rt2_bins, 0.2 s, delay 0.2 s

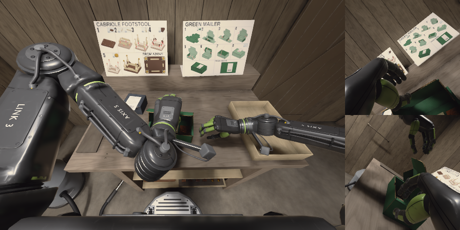R 370 -152 962, 9 57 -82, 12 81 58, 30, tips 15 25 125, 24 69 125, 6 69 126, -10 40 66, -21 39 60. L 382 -15 1107, 63 -9 -77, -76 11 -64, 30, tips 15 -25 124, 21 -70 125, 4 -70 125, -12 -70 122, -27 -72 110. Base. Head 0 49. Camera 100 -3 1410, 66 0 -75, 0 -100 0

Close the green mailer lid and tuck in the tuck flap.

0 128 128 128 128 128 128 175 128 128 128 128 128 128 128 128 128 128 128 128 128 128 128 140 126 118 128 124 128 175 128 128 128 128 128 128 128 128 128 128 128 128 128 128 128 128 128 128 128 128
